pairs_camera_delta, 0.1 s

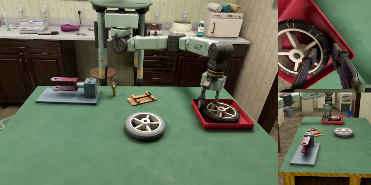R 299 58 875, -4 88 48, -78 -33 53, 38. Base. Camera 486, 4 -88 -48

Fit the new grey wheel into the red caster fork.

position x=+0 y=-10 z=-5 | base forward=+0 left=+0 turn_left=+0.0
